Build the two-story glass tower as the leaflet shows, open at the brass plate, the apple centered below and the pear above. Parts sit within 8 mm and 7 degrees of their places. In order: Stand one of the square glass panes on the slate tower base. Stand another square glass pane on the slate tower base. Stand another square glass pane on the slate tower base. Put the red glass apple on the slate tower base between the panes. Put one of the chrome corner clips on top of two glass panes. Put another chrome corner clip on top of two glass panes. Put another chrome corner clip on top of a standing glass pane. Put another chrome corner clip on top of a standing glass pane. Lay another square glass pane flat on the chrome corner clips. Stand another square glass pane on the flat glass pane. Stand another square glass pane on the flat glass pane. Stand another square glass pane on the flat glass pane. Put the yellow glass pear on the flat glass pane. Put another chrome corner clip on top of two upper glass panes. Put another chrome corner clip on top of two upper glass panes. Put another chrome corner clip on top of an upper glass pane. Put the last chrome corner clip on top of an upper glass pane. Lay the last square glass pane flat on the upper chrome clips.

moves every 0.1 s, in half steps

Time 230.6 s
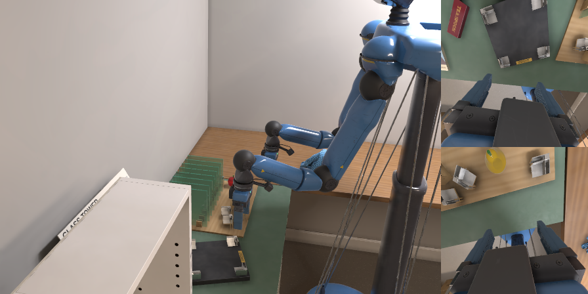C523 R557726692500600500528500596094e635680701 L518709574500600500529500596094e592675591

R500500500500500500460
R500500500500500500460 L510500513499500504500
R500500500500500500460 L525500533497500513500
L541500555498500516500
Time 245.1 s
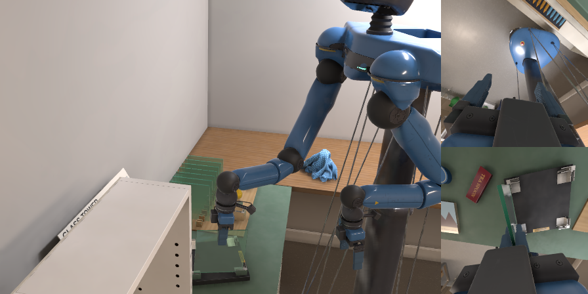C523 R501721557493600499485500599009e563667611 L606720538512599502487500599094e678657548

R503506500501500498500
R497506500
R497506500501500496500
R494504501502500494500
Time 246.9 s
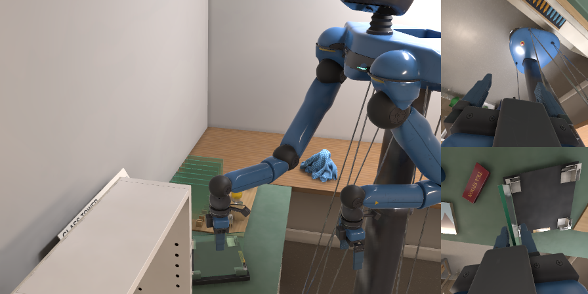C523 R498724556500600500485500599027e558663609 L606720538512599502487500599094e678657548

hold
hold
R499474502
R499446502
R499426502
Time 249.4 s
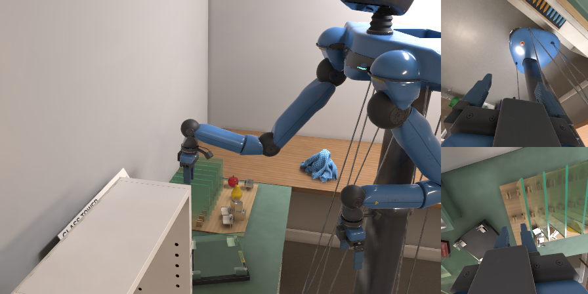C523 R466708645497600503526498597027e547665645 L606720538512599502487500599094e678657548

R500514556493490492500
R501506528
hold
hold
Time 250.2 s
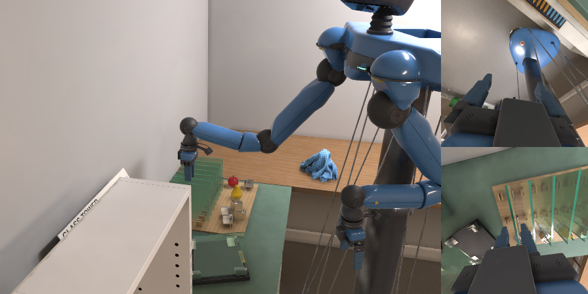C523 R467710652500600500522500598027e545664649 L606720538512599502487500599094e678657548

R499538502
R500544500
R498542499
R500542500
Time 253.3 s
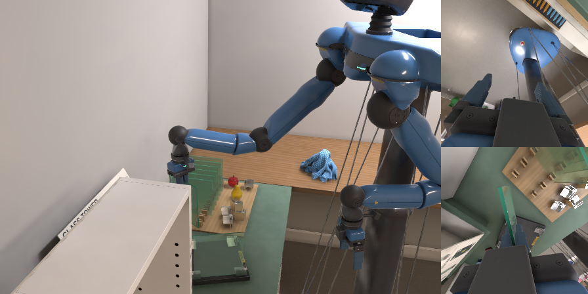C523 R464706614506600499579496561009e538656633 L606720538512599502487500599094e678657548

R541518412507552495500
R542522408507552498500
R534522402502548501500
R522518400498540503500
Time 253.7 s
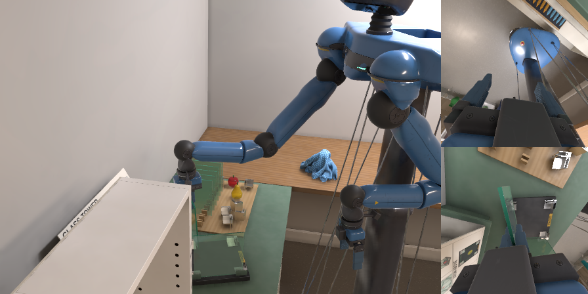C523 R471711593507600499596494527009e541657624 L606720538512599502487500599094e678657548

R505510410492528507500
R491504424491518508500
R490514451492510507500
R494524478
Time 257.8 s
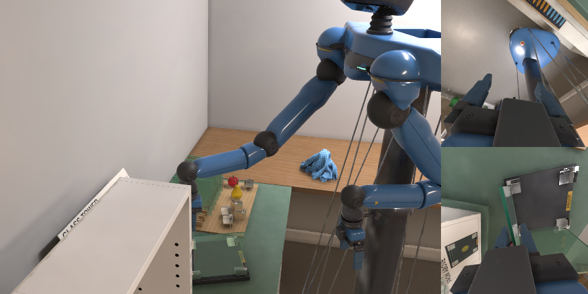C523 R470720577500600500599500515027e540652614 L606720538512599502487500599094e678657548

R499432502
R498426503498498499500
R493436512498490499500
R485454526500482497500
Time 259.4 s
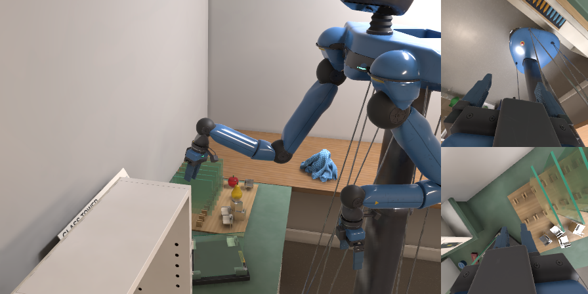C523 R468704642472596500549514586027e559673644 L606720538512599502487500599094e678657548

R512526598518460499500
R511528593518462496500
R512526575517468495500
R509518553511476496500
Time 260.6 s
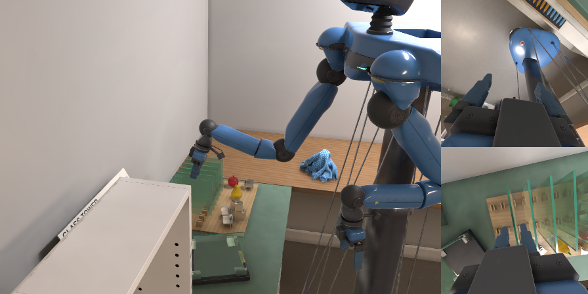C523 R471713663475597505521500598027e563674650 L606720538512599502487500599094e678657548

R489542501
R489542501
R489540501
R490538503
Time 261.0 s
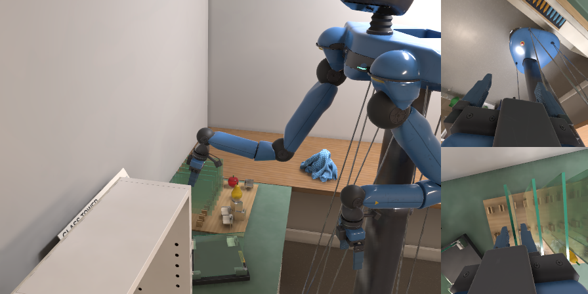C523 R468723663475597505521500598027e562674651 L606720538512599502487500599094e678657548

R492536504
R493532502
R496518499
hold
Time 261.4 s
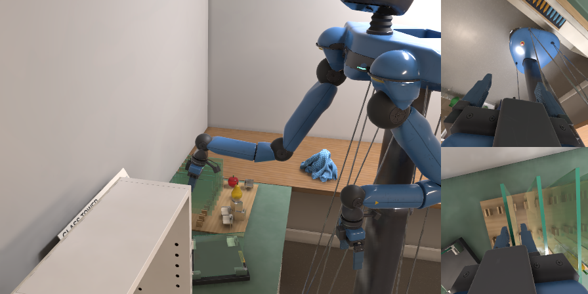C523 R467728664475597505521500598027e561673651 L606720538512599502487500599094e678657548

hold
hold
R500498500500500500473
hold
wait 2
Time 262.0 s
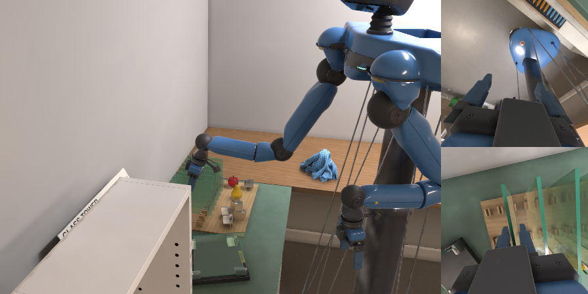C523 R467728664475597505521500598016e561673651 L606720538512599502487500599094e678657548

hold
hold
hold
hold
R500476500
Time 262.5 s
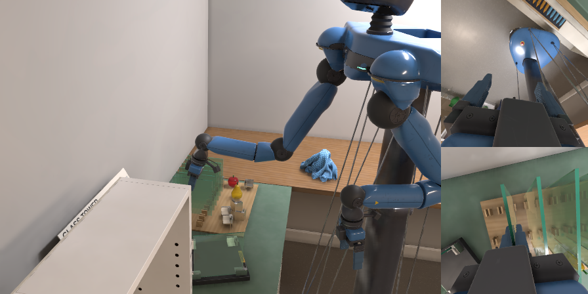C523 R467728664475597505521500598009e561673651 L606720538512599502487500599094e678657548

R500450500
R499436494500498500500
R502434484497498500500
R504448460493494499500
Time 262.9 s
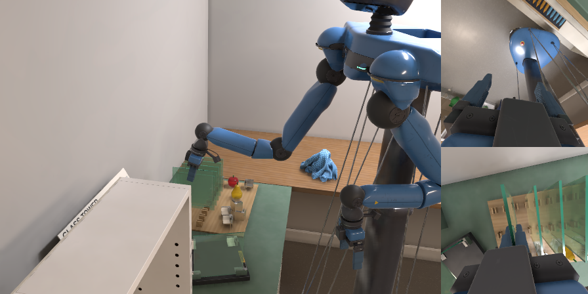C523 R467714661475597503520502598009e560673651 L606720538512599502487500599094e678657548

R508468435490490497500
R518480415490488497500
R528484403492486497500
R538490400497484498500
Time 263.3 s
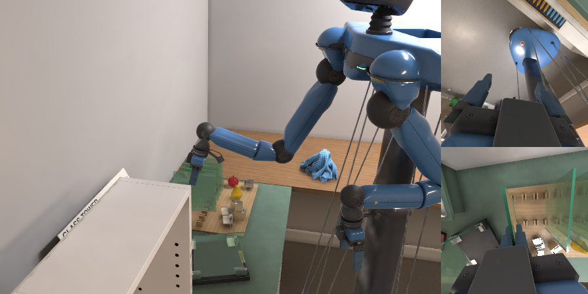C523 R471711642477597495510508599009e561674646 L606720538512599502487500599094e678657548

R545494403500484497500
R554498408504484498500
R556500412506484502500
R558502413506482505500
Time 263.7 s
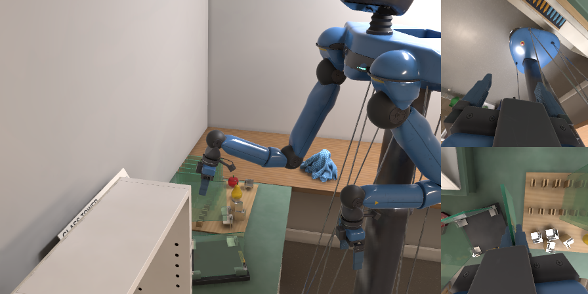C523 R483711621478597496498504600009e569677640 L606720538512599502487500599094e678657548

R553500417505482509500
R540500427503484512500
R527504440500486513500
R514516463500490510500
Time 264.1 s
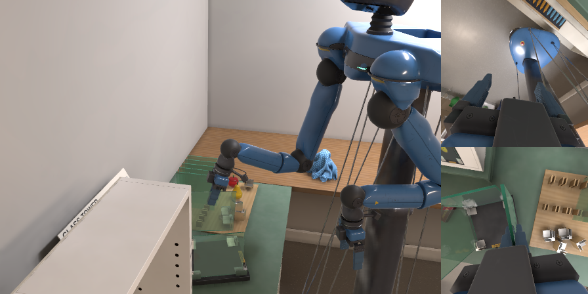C523 R490712606469595495486500599009e578679637 L606720538512599502487500599094e678657548

R506526482
R504520495
hold
hold
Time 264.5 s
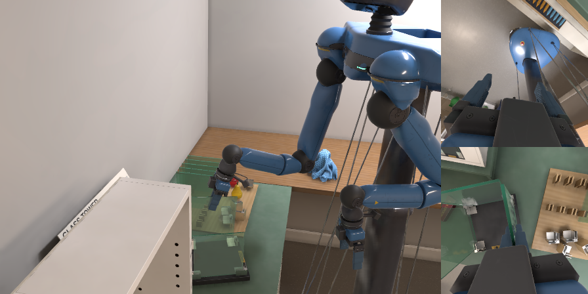C523 R491716605469595495485500599009e581680637 L606720538512599502487500599094e678657548

R500496500
R500496500500500503500
R498500499
R498504499500498503500
R498506499
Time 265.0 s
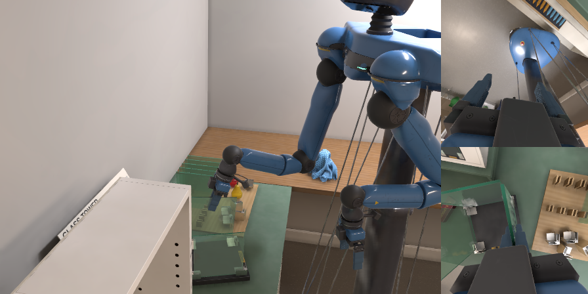C523 R490717604467594495484500599009e581680637 L606720538512599502487500599094e678657548

R500508500
R502508501
R503508500
R503508500
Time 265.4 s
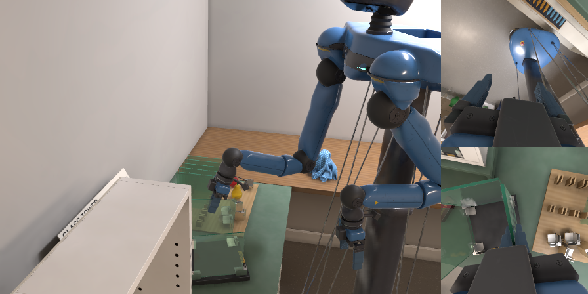C523 R490719604467594495484500599009e582680638 L606720538512599502487500599094e678657548

R504506501
R506504502
R504504501501500498500
R500506500
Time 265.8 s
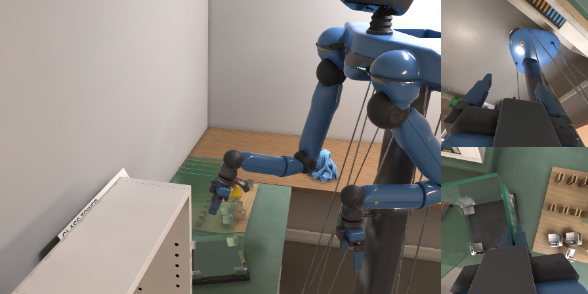C523 R491721604467594495484500599009e582680638 L606720538512599502487500599094e678657548

R497506500501500498500
R496506499501500496500
R494506498501498496500
R493504499501498496500
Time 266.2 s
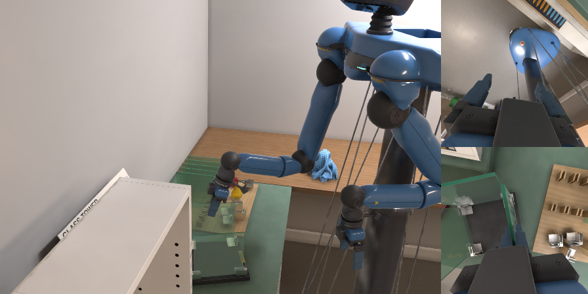C523 R490723604470595496484500599009e580680637 L606720538512599502487500599094e678657548

R493504499501498496500
R494506498501498496500
hold
R500502500
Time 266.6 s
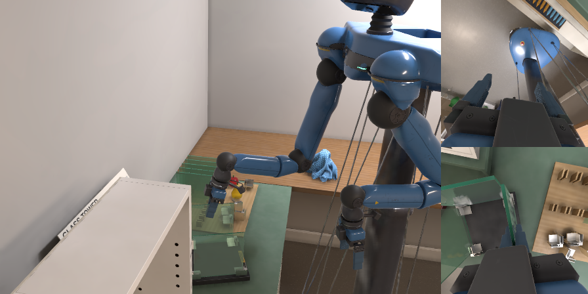C523 R488724604474596496484500599009e577679636 L606720538512599502487500599094e678657548

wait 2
R500500500499500502518
R498498499
R498498499500498503500
hold
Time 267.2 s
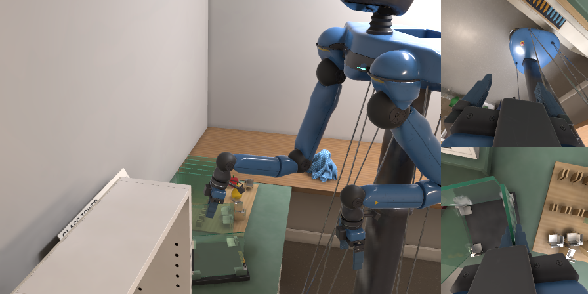C523 R488724604474597496484500599013e577679636 L606720538512599502487500599094e678657548

hold
R501500498500500500500
hold
R500498500
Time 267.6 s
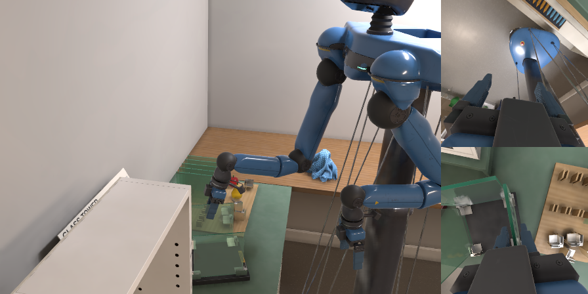C523 R488724604474596496484500599027e577679636 L606720538512599502487500599094e678657548

hold
hold
hold
R508474503500500500540
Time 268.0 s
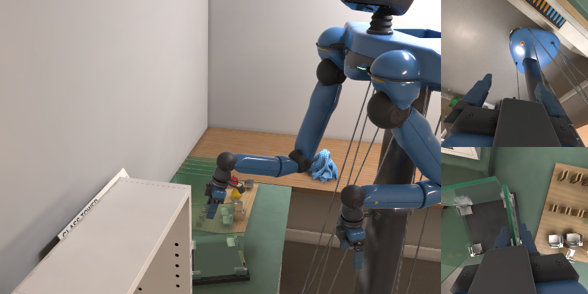C523 R489723604474596496484500599027e577679636 L606720538512599502487500599094e678657548

R516444505500500500540
R521426506500500500540
R519424512500500500540
R507438531499500502536
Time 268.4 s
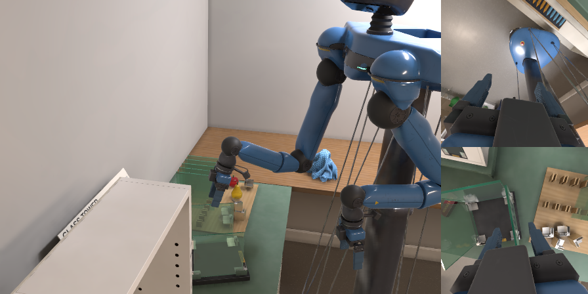C523 R492707606473596496484500599066e578679636 L606720538512599502487500599094e678657548

R493458551499498504500
R485470577501496508500
R481472599501494511500
R486476611504492511500
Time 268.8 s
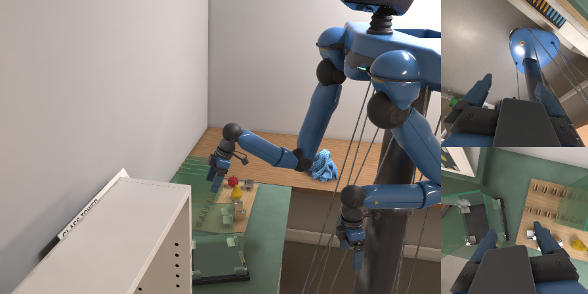C523 R490701625467594495480498598080e579680641 L606720538512599502487500599094e678657548

R495480613508492509500
R505484613512494507500
R512490614516494505500
R522496614519492502500
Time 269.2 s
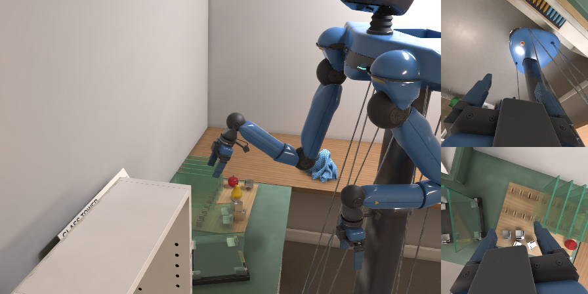C523 R492698650462593501474488596080e583681646 L606720538512599502487500599094e678657548

R531502613520490498500
R538510611521490493500
R545516609521492489500
R550522605521492483500
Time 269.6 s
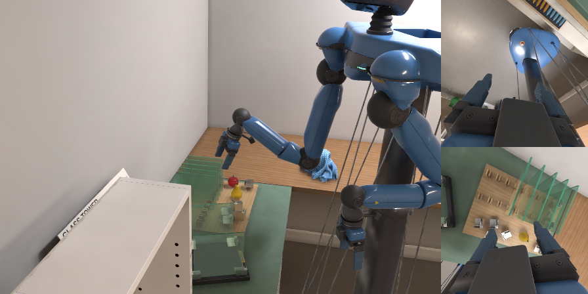C523 R501700675468594512466476591080e588682649 L606720538512599502487500599094e678657548

R555528602519490479500
R562536597517488475500
R564542591514488473500
R562550587508488471500
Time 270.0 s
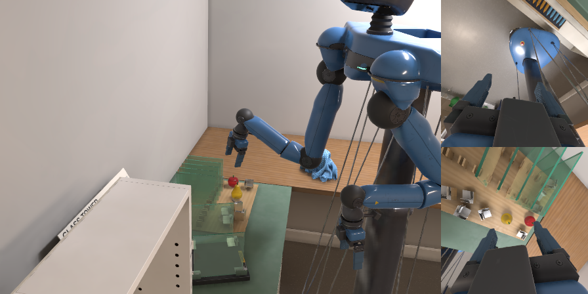C523 R515708695484597520453475585080e590682651 L606720538512599502487500599094e678657548

R560558582502490471500
R551566581494490475500
R538572578488492480500
R515574578481498492500
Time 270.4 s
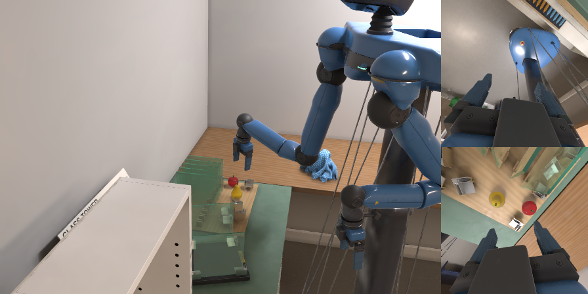C523 R525723713499599512444490582080e587681656 L606720538512599502487500599094e678657548

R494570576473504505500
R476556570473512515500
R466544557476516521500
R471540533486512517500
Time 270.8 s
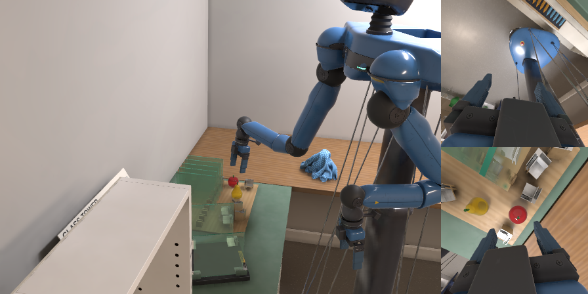C523 R520736727487599493452500588080e580677670 L606720538512599502487500599094e678657549

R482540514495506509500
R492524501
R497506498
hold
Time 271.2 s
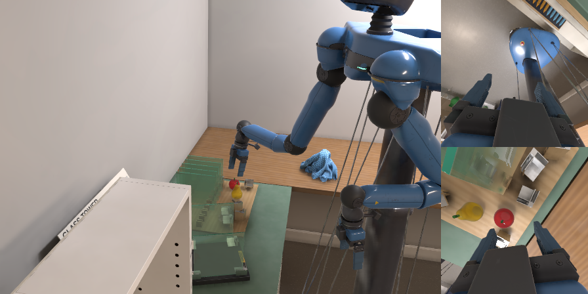C523 R518740728485599492453500588080e579676672 L606720538512599502487500599094e678657548

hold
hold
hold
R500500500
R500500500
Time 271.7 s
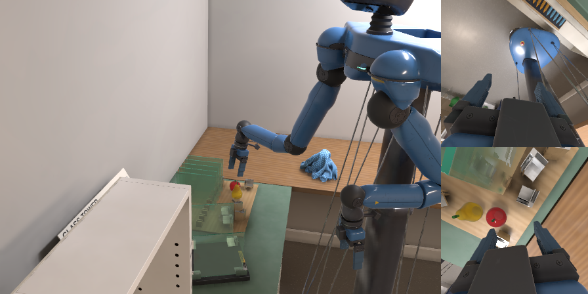C523 R518740728485599492453500588080e579676672 L606720538512599502487500599094e678657548

hold
hold
R503494502501486498500
R506488505502468497500
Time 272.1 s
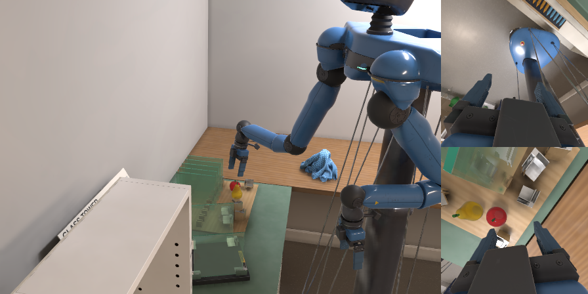C523 R518740728486599492449499586080e578676672 L606720538512599502487500599094e678657548

R506478505505454497500
R506470499505446497500
R500466487503450500500
R494470472499458502500
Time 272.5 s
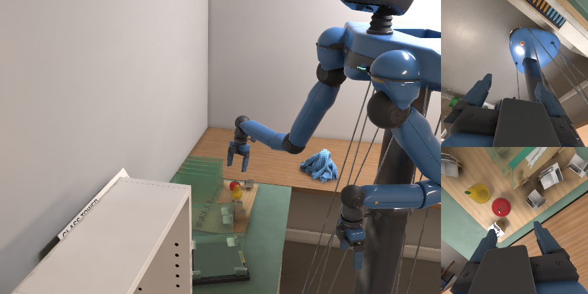C523 R519734728490599491421498562080e577675673 L606720538512599502487500599094e678657548

R496494456494460501500
R499518449492464501500
R501536460493476499500
R500542477496490499500
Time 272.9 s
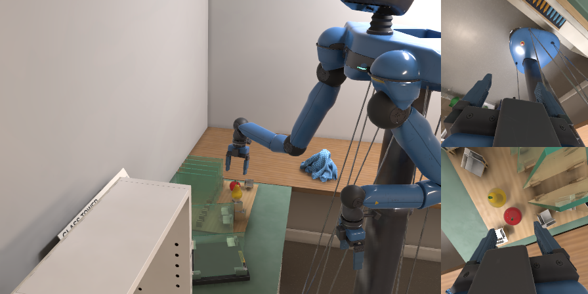C523 R519736718493598484408500540080e578676670 L606720538512599502487500599094e678657548

R499528492
R500508497500500500500
hold
hold
